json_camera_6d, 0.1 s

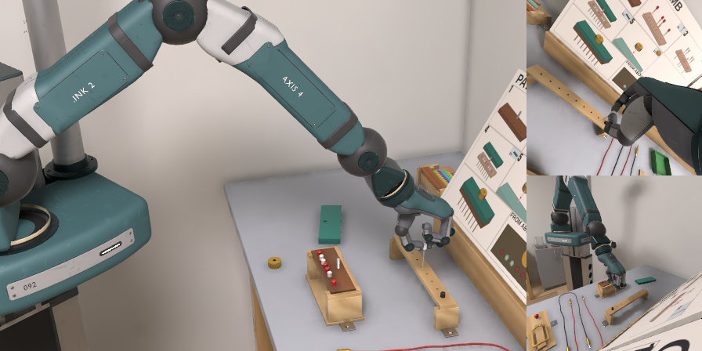R 273 128 1310, 6 89 44, 98 -13 12, 0, tips 17 36 106, 19 55 107, 6 44 65. Base. Camera 837, -6 -89 -44
{"arm": {"position": [0.273, 0.128, 1.310], "rotation": [-0.166, -0.430, 0.888, 0.984, -0.130, 0.121], "gripper": 0.000, "thumb": [0.017, 0.036, 0.106], "index": [0.019, 0.055, 0.107], "middle": [0.006, 0.044, 0.065]}, "base": [0.000, 0.000, 0.000]}

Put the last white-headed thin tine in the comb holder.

{"arm": {"position": [0.223, 0.123, 1.317], "rotation": [-0.192, -0.426, 0.884, 0.979, -0.141, 0.144], "gripper": 0.000, "thumb": [0.018, 0.038, 0.105], "index": [0.019, 0.053, 0.107], "middle": [0.006, 0.044, 0.066]}, "base": [0.000, 0.000, 0.000]}
